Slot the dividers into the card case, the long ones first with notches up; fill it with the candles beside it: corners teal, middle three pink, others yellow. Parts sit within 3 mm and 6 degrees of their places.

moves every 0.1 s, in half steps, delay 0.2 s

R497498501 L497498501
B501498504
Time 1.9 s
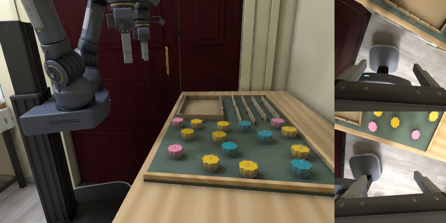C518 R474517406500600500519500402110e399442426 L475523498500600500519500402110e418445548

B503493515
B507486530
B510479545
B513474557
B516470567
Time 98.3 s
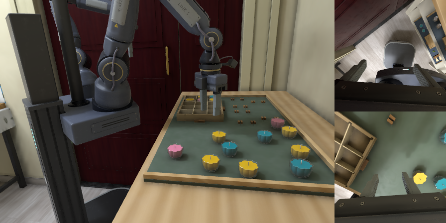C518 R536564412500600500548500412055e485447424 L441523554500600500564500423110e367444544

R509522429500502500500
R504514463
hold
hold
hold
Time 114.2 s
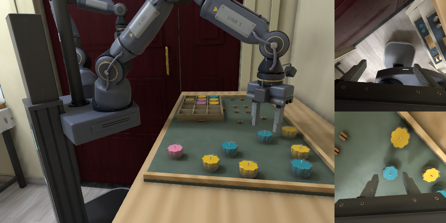C518 R571569394500600500558500418055e511467421 L441523554500600500564500423110e367444543

R497520501
R497514501
R497506501500500500478
hold
hold
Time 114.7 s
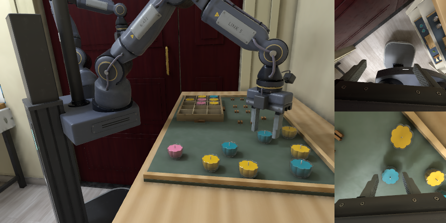C518 R571574394500600500558501418055e513469420 L442523554500600500564500423110e367444543

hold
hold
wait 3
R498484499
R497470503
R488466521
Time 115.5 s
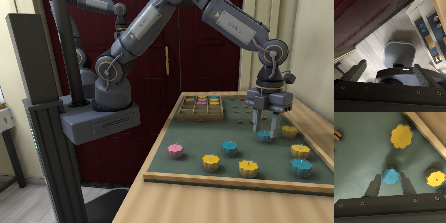C518 R571574394500600500558501418043e513469420 L442523554500600500564500423110e367444543

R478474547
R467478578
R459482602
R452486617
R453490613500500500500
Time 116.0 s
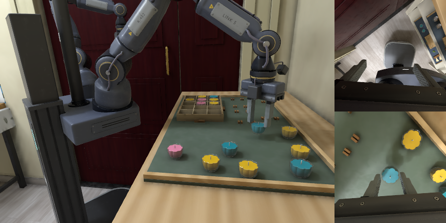C518 R567567405500600500558500418034e506460426 L442523554500600500564500423110e367444544

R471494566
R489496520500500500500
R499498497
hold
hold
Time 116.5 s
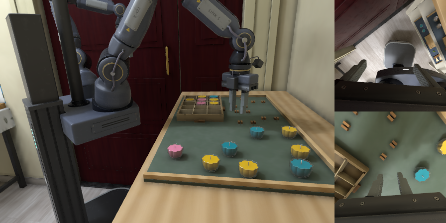C518 R560566423500600500557500418033e501455430 L441523554500600500564500423110e367444544

R505498480500500500522
R515498456
R527500427500498500500
R535504410
R530512417
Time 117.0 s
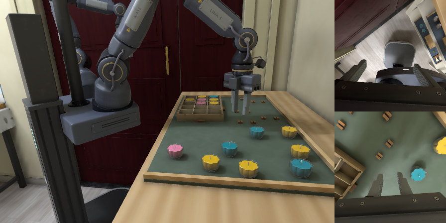C518 R562566417500600500558500418039e503458428 L441523554500600500564500423110e367444543

R521518439
R510512470
hold
hold
hold
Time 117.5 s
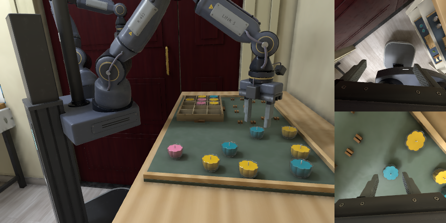C518 R568569401500600500558500419055e509464423 L442523554500600500564500423110e367444543

R496506499
R496514499
R497520501
R497520501
R498512499
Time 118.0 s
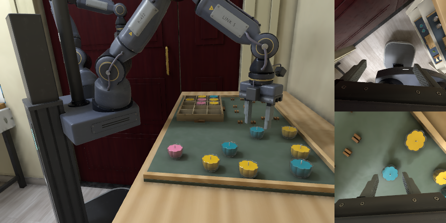C518 R568571401500600500558500419055e510465423 L441523554500600500564500423110e367444543

R496506499501500498478
hold
hold
hold
hold
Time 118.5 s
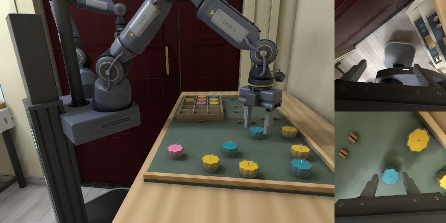C518 R568574401501600500558500419047e511466423 L441523554500600500564500423110e367444543

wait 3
R497484501
R496470505
R490466524
R478472547499500502500
R466476581
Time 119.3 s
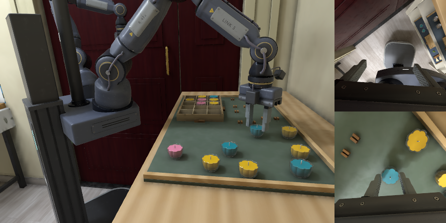C518 R568570402501600500558500419043e508463424 L442523554500600500564500423110e367444543

R454478609
R448482628
R446486627
R447486632
R446486634
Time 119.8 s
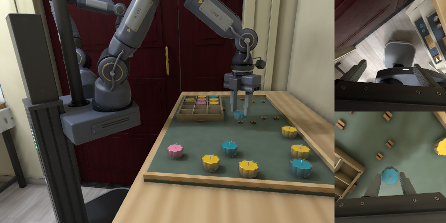C518 R558565427500600499558499419043e499454432 L441523554500600500564500423110e367444544

R446486634502502501500
R447488630
R447490630
R447492630
R447492632
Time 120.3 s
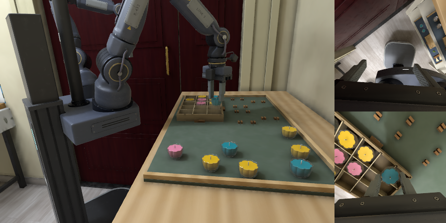C518 R545563461500600500558500418043e493449440 L441523554500600500564500423110e367444544

R448496628
R448502628
R451506620500502500500
R459510596
R470510568
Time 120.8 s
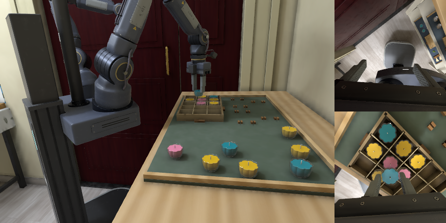C518 R532562494500600500558500418043e493450455 L441523554500600500564500423110e367444543

R487506533
hold
R498498499
hold
hold
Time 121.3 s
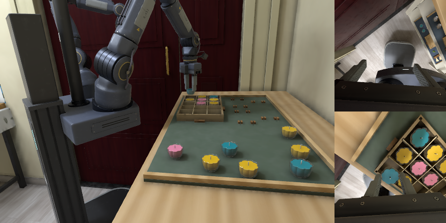C518 R527564507500600500557500418043e493451461 L441523554500600500564500423110e366444543

hold
R501500498
hold
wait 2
R499506497
R499516497
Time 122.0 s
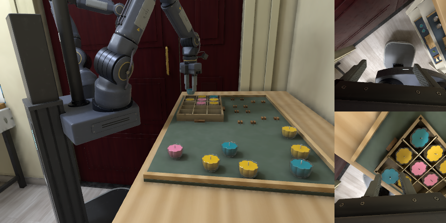C518 R527564507500600500557500418043e494451461 L441523554500600500564500423110e366444543

R499526497
R499532497
R499530497
R498522499
R498510499
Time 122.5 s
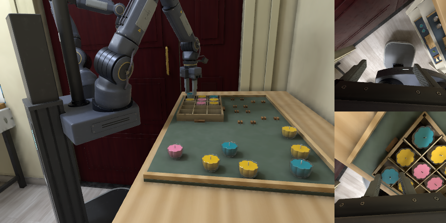C518 R527571506500600500557500418043e496454465 L441523554500600500564500423110e366444543

R498504499500500500512
hold
hold
hold
hold
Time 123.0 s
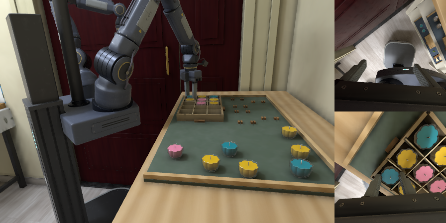C518 R527573507500600500557500418043e497454466 L441523554500600500564500423110e366444543

hold
R499500497
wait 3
R498478499
R499458496
R501454477
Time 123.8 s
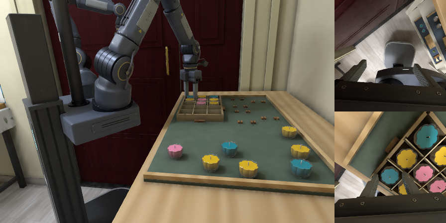C518 R527572506500600500557500418055e496454465 L441523554500600500564500423110e366444543

R503468453501498498500
R507480418500494500500
R511488394500492500500
R512494377500494500500
R512498371500494500500
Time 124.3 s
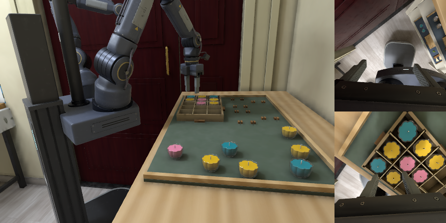C518 R529564492500600500560500420055e492449451 L441523554500600500564500423110e366444543

R510500370500492500500
R512504371500492500500
R512504371500492500500
R512504371498492499500
R510502372498492499500
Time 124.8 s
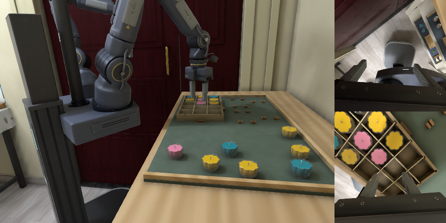C518 R532565458500600501565501424055e487447434 L441523554500600500564500423110e367444543

R510502370498492499500
R512500371500492500500
R513498369500492500500
R512498373498492499500
R512500371498492499500
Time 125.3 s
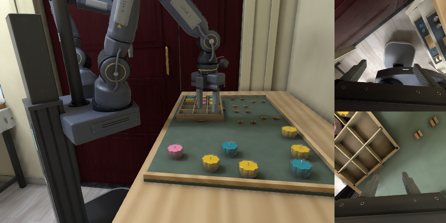C518 R536565425500600501570501428055e485447426 L441523554500600500564500423110e367444543

R513500369498492499500
R512500371500492500500
R510504379500492500500
R510508383498492499500
R508516408498494499500
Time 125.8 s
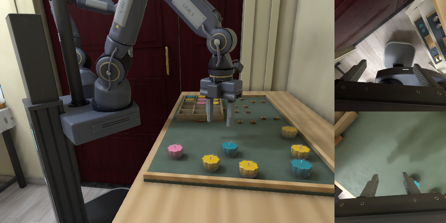C518 R539566392500600501574501433055e492452421 L441523554500600500564500423110e367444543

R505520434
R503514467
R499502489
hold
hold
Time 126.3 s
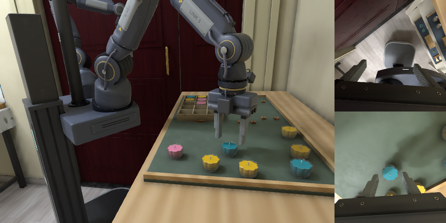C518 R541569377500600500576501435055e498458416 L441523554500600500564500423110e367444543

R497498501500498500500
hold
R499502502
R499510504
R499516504
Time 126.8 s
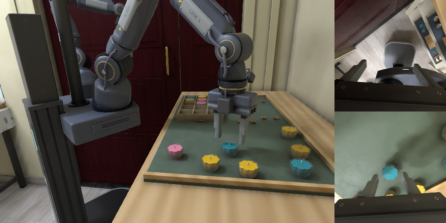C518 R541569377500600500577500436055e498458416 L441523554500600500564500423110e367444543

R497520501
R498516499
R496510501
R498502499501500498478
hold
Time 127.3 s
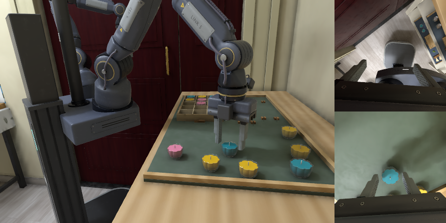C518 R541573377500600500577500436055e500460416 L441523554500600500564500423110e367444543

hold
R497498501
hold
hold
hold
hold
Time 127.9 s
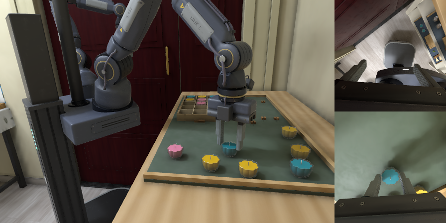C518 R541574377500600501577500436043e500460415 L441523554500600500564500423110e367444543

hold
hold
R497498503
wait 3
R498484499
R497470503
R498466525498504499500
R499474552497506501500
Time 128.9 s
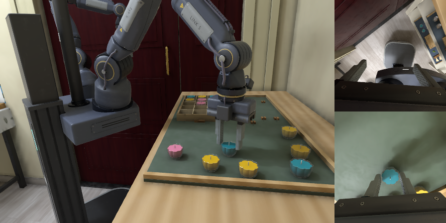C518 R541572378500600501577500436043e499458416 L442523554500600500564500423110e367444543

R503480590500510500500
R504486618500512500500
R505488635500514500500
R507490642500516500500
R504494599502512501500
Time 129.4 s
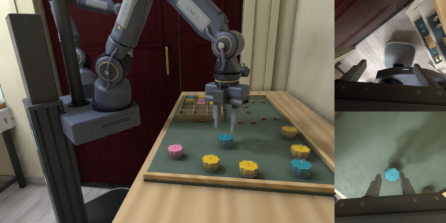C518 R541567398500600500572499430033e492451424 L441523554500600500564500423110e367444544

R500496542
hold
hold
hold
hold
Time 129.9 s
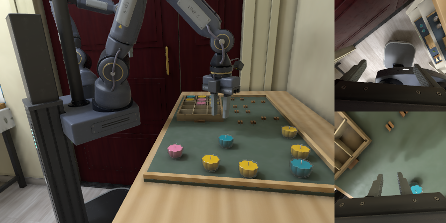C518 R542566414500600500567500426033e490450427 L441523554500600500564500423110e367444544

R498498476500496500522
R495496447500492500500
R492498413500486500500
R492504394500482500500
R494514401498482499500
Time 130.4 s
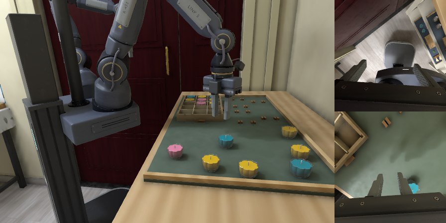C518 R542565408500600500570500428037e491450425 L441523554500600500564500423110e367444543

R495520428498486499500
R496514463
hold
R498498499
R497498501
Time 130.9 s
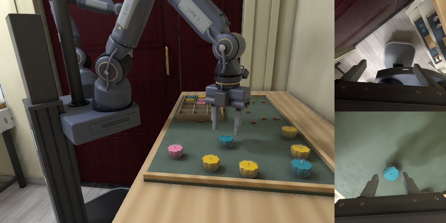C518 R541569389500600500577500437055e496454420 L441523554500600500564500423110e367444543

R498500499
R498508499
R498514499
R497520501
R497520501
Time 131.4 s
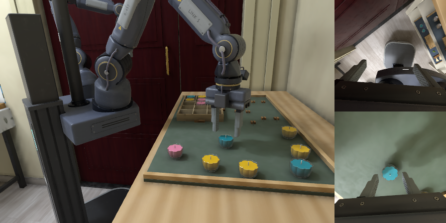C518 R541570389500600499577500437055e497455420 L441523554500600500564500423110e367444543

R497514501
R498504499501500498478
R498500499
R498498499500500500500
hold
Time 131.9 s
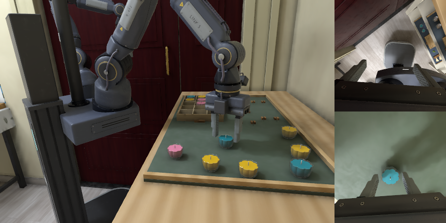C518 R541574389500600500577500437055e498457419 L441523554500600500564500423110e367444543

hold
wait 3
R498484499
R499472504
R498468518500502500500
R498474542500506500500
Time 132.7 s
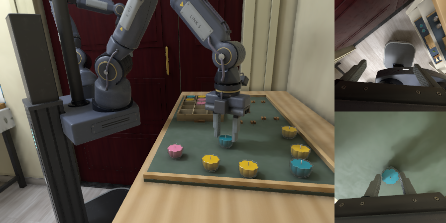C518 R541572389500600500577500437043e497455420 L442523554500600500564500423110e367444543

R503480573500510500500
R504482599500514500500
R506486614502516501500
R504488620502516501500
R503492621500516500500
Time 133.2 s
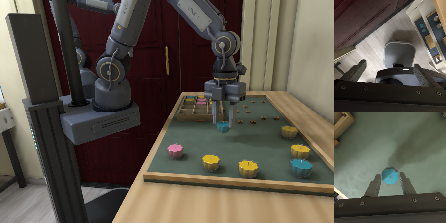C518 R542566406500600499572500431043e491450426 L441523554500600500564500423110e367444544

R504492624501518498500
R505492616503518499500
R504492605502516501500
R503494585500512500500
R500494557500508500500
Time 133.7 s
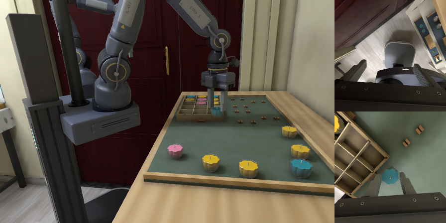C518 R544565436500600500561500421043e491448433 L441523554500600500564500423110e367444544

R499496529
hold
hold
R498498499
R498500499
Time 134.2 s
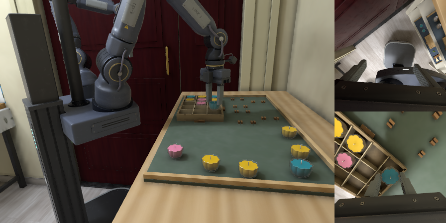C518 R544564447500600500557500418043e491449435 L441523554500600500564500423110e367444543

R498506499
R498516499
R497526501
R498532499
R498528499
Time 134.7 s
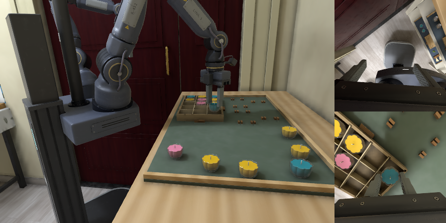C518 R544567447500600500557500418043e494450436 L441523554500600500564500423110e367444543

R498520499
R498510499
R498504499500500500512
hold
hold
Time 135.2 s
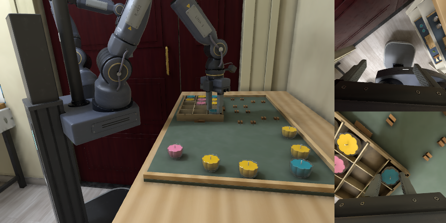C518 R544573447500600500557500418043e497452438 L441523554500600500564500423110e367444543

hold
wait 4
R499500497
hold
hold
hold
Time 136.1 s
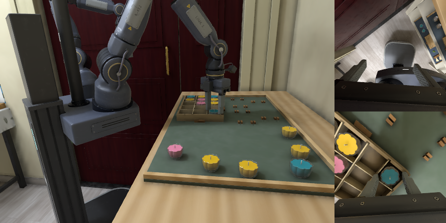C518 R544573447500600500557500418055e498452438 L441523554500600500564500423110e367444543

R496476499
R499458496
R515456482501502498500
R533466465500504500500
R558478442500508500500
R580484421500512500500
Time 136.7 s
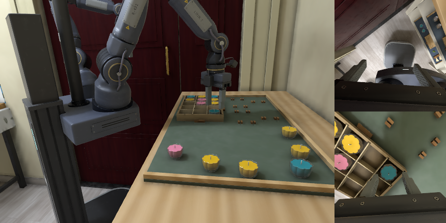C518 R546566444500600500556500417055e494450435 L441523554500600500564500423110e367444543

R589492408500514500500
R595498401500514500500
R595504401500514500500
R596506404499512497500
R594510405499512497500
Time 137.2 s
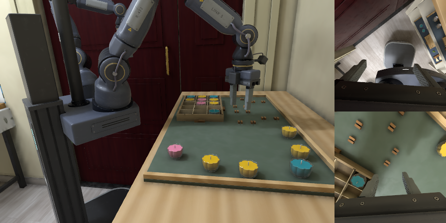C518 R568563423499600500547501412055e508460433 L441523554500600500564500423110e367444543

R587514413499512497500
R569520428501510498500
R548520451501508498500
R525512475
hold
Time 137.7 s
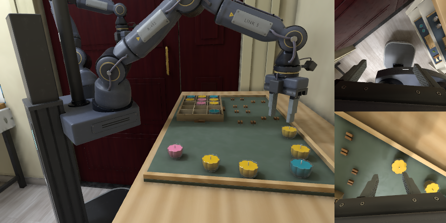C518 R590568402499600501538501407055e523480426 L442523554500600500564500423110e366444543

hold
hold
R497496501498500499500
hold
R498502499
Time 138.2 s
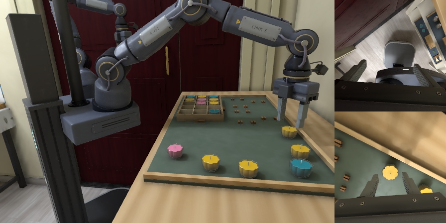C518 R592569400500600501537500407055e523481425 L441523554500600500564500423110e366444543

R498510499
R498518499
R497520501
R498516499
R498508499
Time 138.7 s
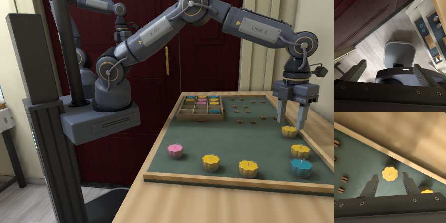C518 R592571399500600500537500407055e524483425 L442523554500600500564500423110e367444543

R498502499500500500478
R497498501
hold
hold
hold
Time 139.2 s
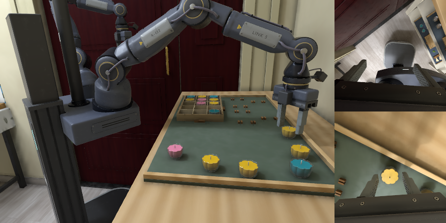C518 R592574399500600500537500407055e525484425 L441523554500600500564500423110e367444543

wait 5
R497496501
hold
hold
hold
R497482501
R495470502
R482464517
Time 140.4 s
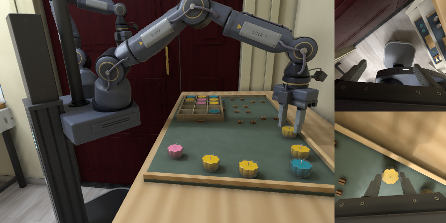C518 R592573400500600500537500407043e524483425 L442523554500600500564500423110e367444543

R464470536500498500500
R443472563500494500500
R426478580500492500500
R415480594500492500500
R411482599500492500500e437430536
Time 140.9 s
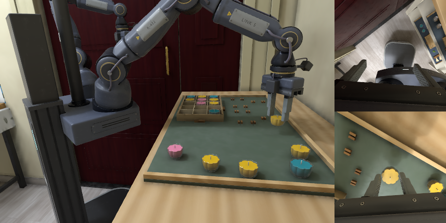C518 R582566411500600500540500408043e515469430 L441523554500600500564500423110e367444543

R411486601500492500500
R408486602501492503500
R409488600501492503500
R409490600499492502500
R409494600500492500500
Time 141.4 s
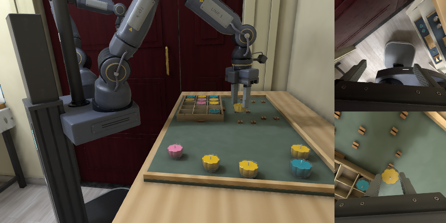C518 R559562437500600500546500411043e499453437 L441523554500600500564500423110e367444543

R411498599500492500500
R411502599502492501500
R411504601502490501500
R412504597502490501500
R417506590499492502500
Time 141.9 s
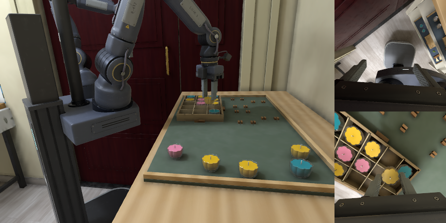C518 R537562463501600500553499415043e488447439 L441523554500600500564500423110e367444544

R436506569
R453506552500496500500
R475502525
hold
hold
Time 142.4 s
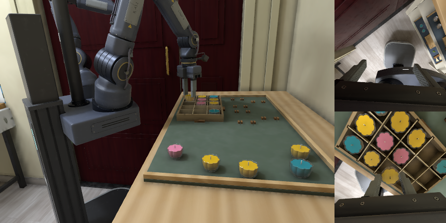C518 R522564479501600499557499418043e486445444 L441523554500600500564500423110e367444543

R500498500
R500500500
R500506500
R501514498
R499526497
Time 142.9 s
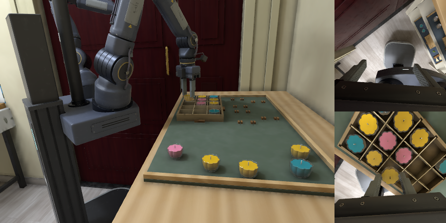C518 R522565479501600500557499418043e486445445 L441523554500600500564500423110e367444543

R498532499
R498530499
R498522499
R497512497502500501500
R496504499502500501512
